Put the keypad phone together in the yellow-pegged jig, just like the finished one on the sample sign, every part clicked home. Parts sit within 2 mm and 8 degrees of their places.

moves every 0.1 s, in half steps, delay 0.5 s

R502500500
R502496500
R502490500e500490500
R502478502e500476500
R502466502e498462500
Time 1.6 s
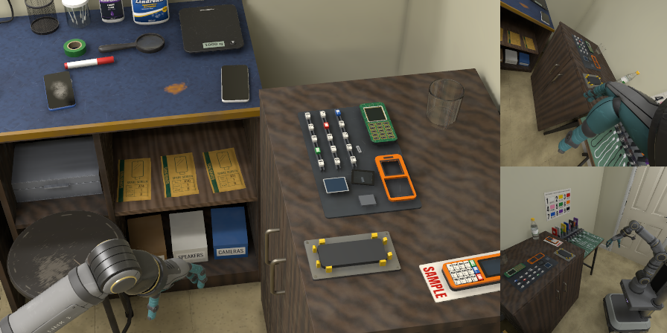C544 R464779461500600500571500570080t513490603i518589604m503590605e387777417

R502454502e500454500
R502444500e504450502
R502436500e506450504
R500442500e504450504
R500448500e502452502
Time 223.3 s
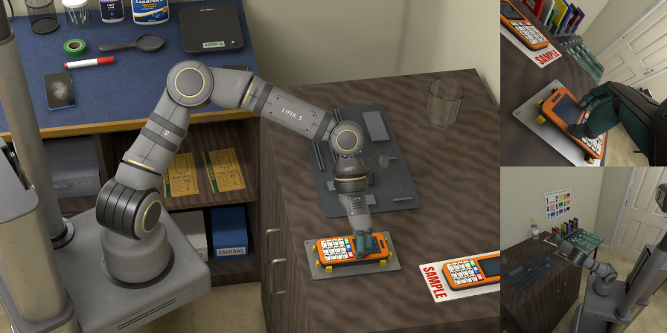C544 R548812517501600500514500401034t513513604i518560605m503561604e468748562

Rt500505500i500504501m500502501
R502510498t500504500i500504501
R502502498m500503501
R502496498t500503500i500503500
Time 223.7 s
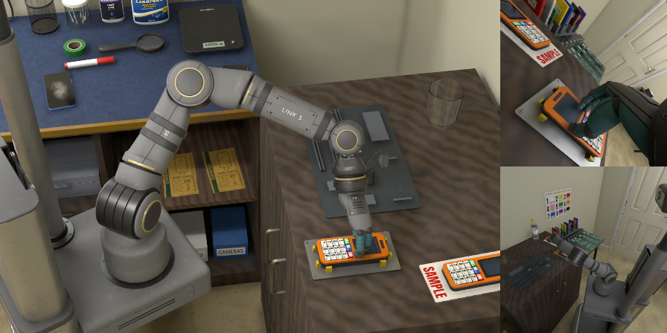C544 R548812517501600501514501401029t513515604i518555604m503559604e468747561

R502488498t500501500i500505500m500505501
R500474498t500498500i500506500
R500464500t500497500m500503500
R500470500
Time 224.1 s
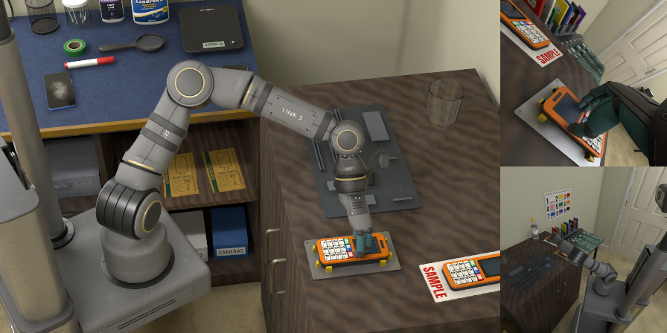C544 R548812517500600502514501401031t513515604i518558605m504559604e468747561

hold
hold
hold
hold
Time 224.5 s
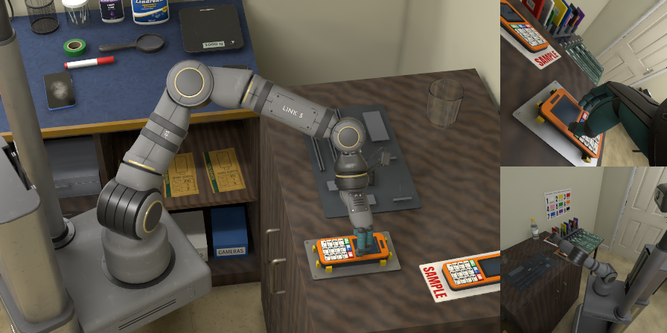C544 R548809517500600500514500401035t513516604i518563605m503563605e468747561

Rt500497501i499504501m500497499
Rt500490501i498512501m500483489
Rt500482500i496518500m501476476
Rt500479498i496519498m502477464
Ri497514498m502488469
Rm501496484
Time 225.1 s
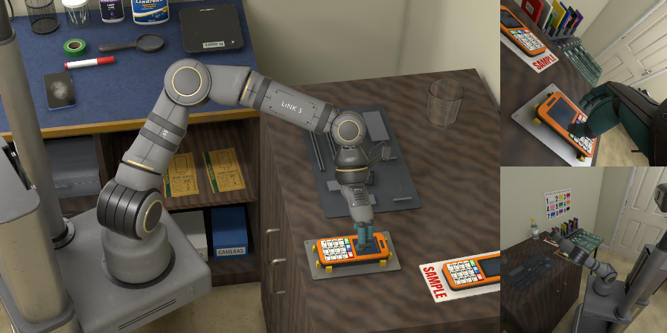C544 R548806517500600500514500401038t512514605i518565605m503564605e467746561

Rm500498494
Rm500500497
hold
Rt501501500i500499500
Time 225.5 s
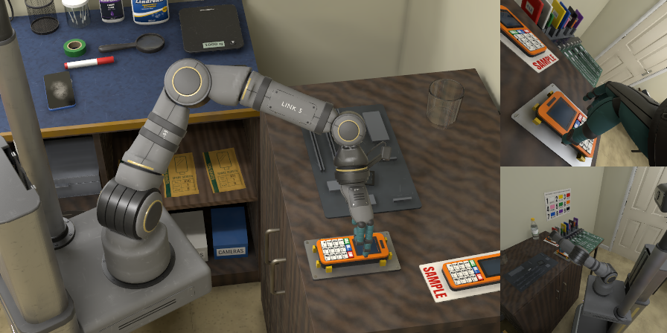C544 R548806517500600500514500401056t512493604i513587605m505537570e467746561

R500500506500492500500t501509500i500494501
R503498520500478500500t501513496i500489494
R504496532500464500500t500516489i500490491
R505496538500458500500t500512487i500493488
R503498538500456500500t500510490i500493489
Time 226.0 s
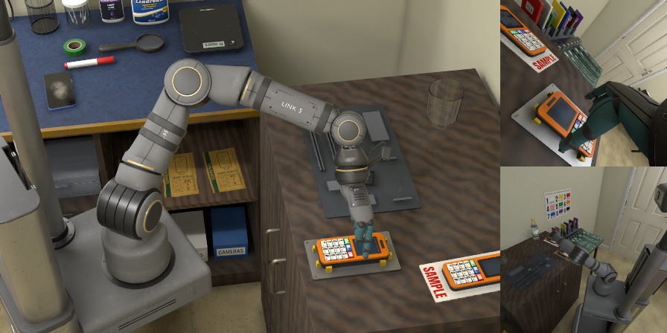C544 R548806517500600500514500401059t512490603i513587604m505537563e467746561

R505500538500456500500t500510496i500490494
R505500538500454500500i501490497
R505500540500454500500t499501500i500497499m500500499
R505500540500454500500t500499500i500498500
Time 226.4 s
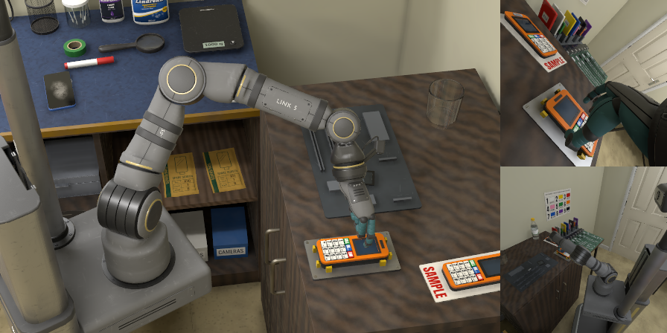C544 R549806522500600500531500405034t513508595i513573598m505537563e463743560

R505500540500456500500t500501500i500498500
R505500538500456500500
R505500538500456500500t500500499
R505500538500454500500t501503499i501496499
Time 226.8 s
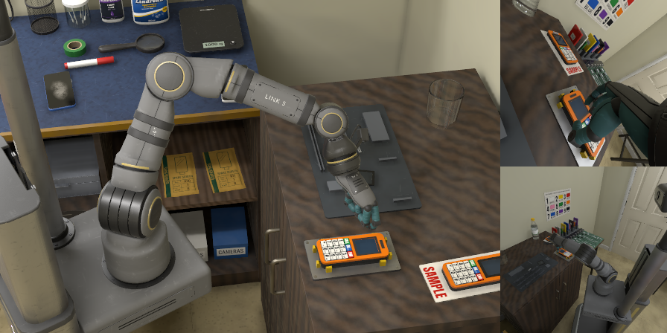C544 R550806529500600500557500418021t513516591i514563592m505537563e457738558

R505500540502454500500t501501500i500500499m500500501
R505498540502456500500i500501500
R505498538502456500500
R505500538500456500500
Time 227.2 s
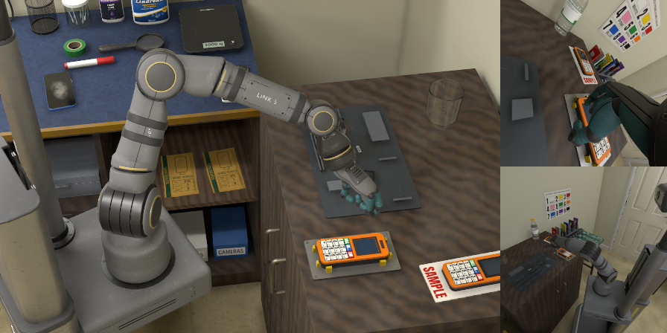C544 R550806535500600499575500434019t513517591i514561592m505537562e454735555

R505500538500456500500
R505500540500454500500
R505498540502454500500
R505498538502454500500
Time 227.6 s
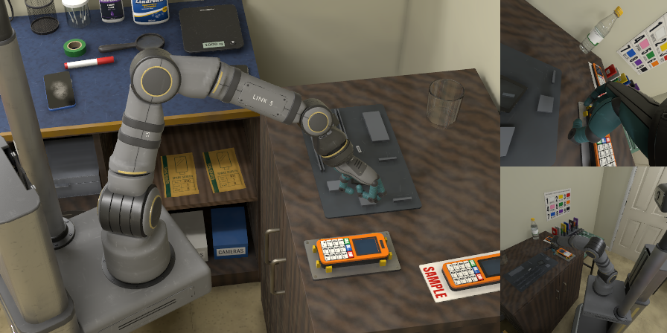C544 R551806542500600500591500458018t514518591i514560591m505537563e453731549

R505498538502456500500
R505500538500456500500
R505500540500456500500
R505500540500454500500
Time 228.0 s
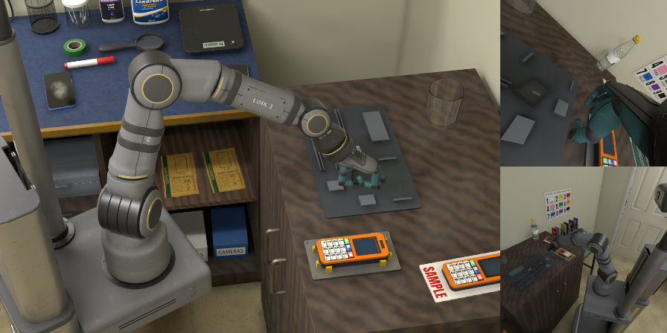C544 R552806550500600499599500486018t514518591i514561591m505537563e453729543

R505500538502454502500
R505500538502454502500
R505500538500456500500
R503500540500454500500
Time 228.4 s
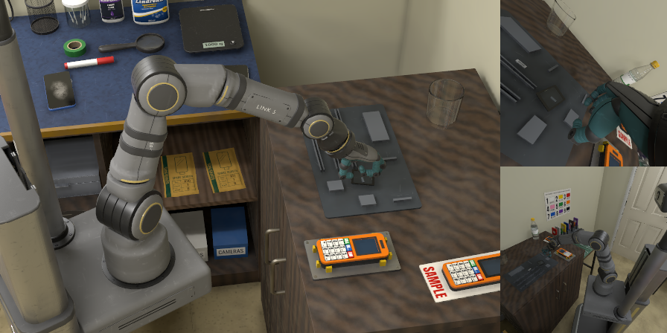C544 R552806557500600500599500514018t514518591i514561591m505537563e456728537

R505500540500454500500
R505500538502454500500
R505500538502456500500
R505500538502456500500
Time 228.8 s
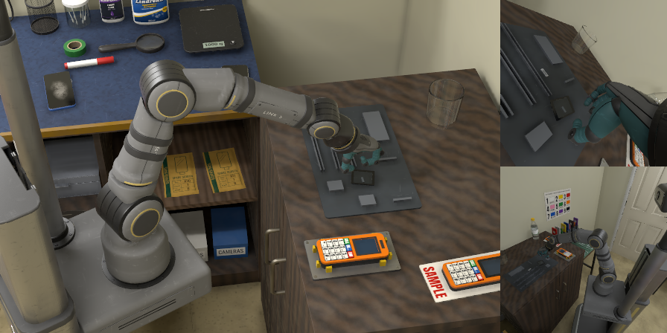C544 R553806564500600500591500541018t514518591i514561591m505537563e460728534

R505500540500456500500
R505500540500454500500
R505500538500454500500
R505502538502456500500
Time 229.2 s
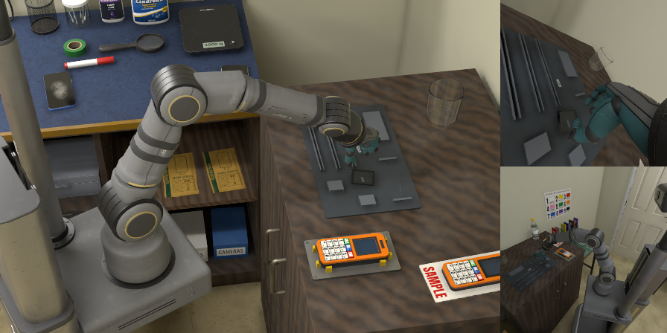C544 R554806571500600500576500565018t514518591i514561591m505537563e465730533

R505504538502456500500e537532515
R505506538500456500500
R505508538500454500500
R505510538500456500500
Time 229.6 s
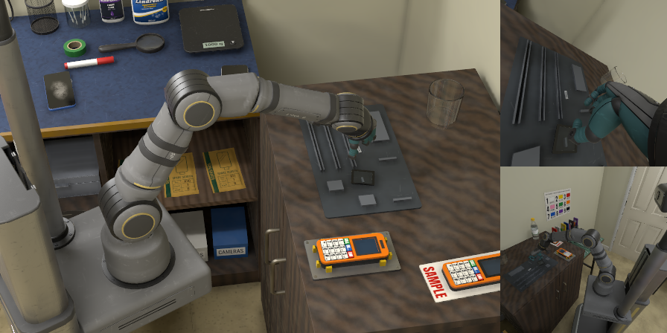C544 R554806578500600499554500584018t514518591i514561591m505537563e471733534

R505514536500456502500
R502522530500456500500
R502528522500456500500
R501534512502458500500
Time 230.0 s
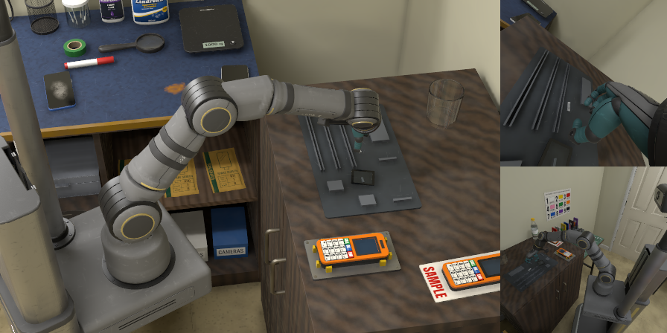C544 R555807585500600500529500596018t514518591i514561591m505537563e477739536

R502534506502464500500
R502528500500474500500
hold
R500504500
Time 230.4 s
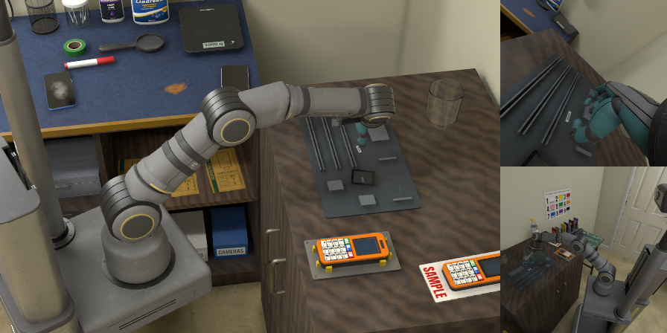C544 R556810592500600499501501600018t514518591i514561591m505537563e485748539

hold
hold
R500500500
R500506498502500498500
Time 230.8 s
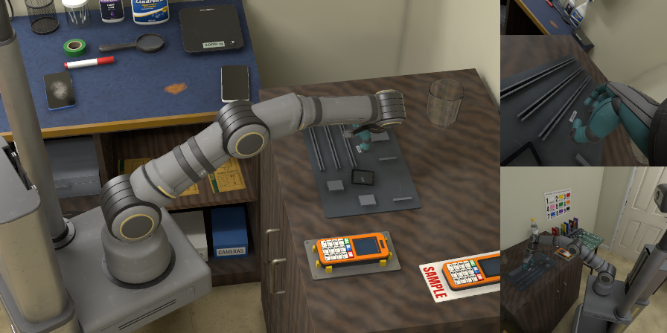C544 R556815593500600500480500598018t514518591i514561591m505537563e491757540

R498514498502500496500
R498520498502500496500
R500520500
R502518500500500498500
R500514500
hold
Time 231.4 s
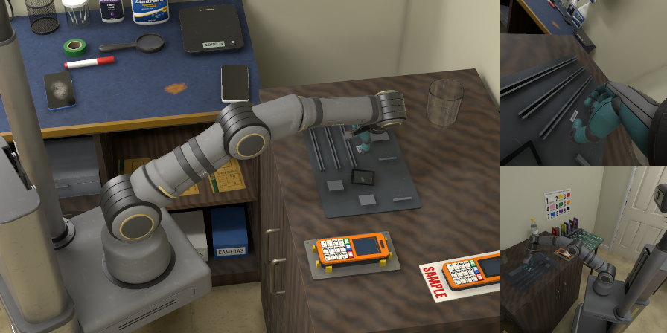C544 R556816593500600500479500598018t514518591i514561591m505537563e492758540

R500502500
hold
Rt500503500i500497500
Rt500508500i501492500
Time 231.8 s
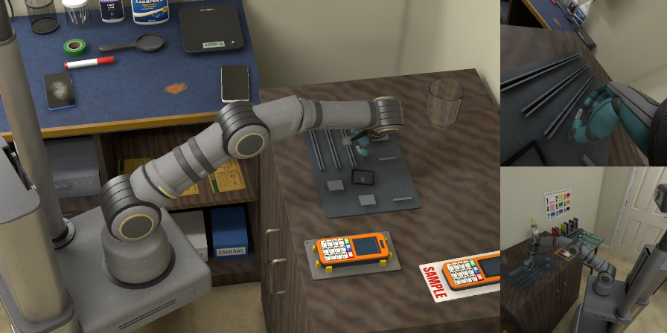C544 R556820593502600500479500598018t514518591i514561591m505537563e492757540

Rt500506500i500497500
Rt500503499i500498499m500500498
Ri500497500m500500499
Rt500503500i500495500
Rt500502500m500500501
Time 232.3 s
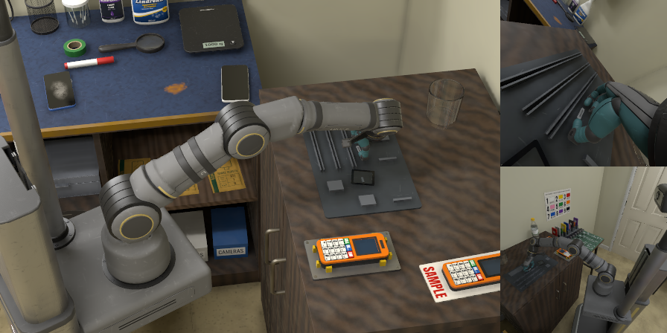C544 R556821593503600500479500598018t514518591i514561592m505537563e492757540

Rt500503500i500496500
Rt500503500i500499500
hold
Rt500499500i500499500
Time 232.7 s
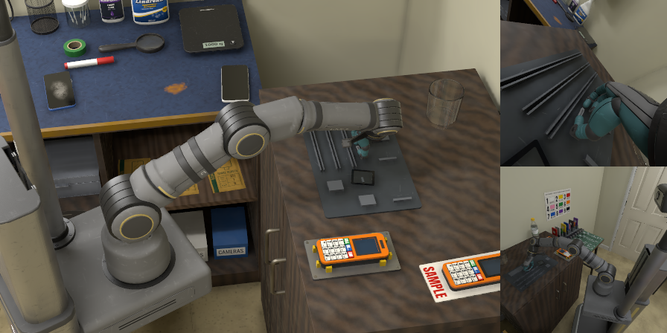C544 R556821593503600500479500598009t514524590i515555591m505537562e492757540

Rt501500499i501497499m500500499
Rt501501499i501496499m500500497
Ri501496499
R500496498t500501501i500501501m500500501
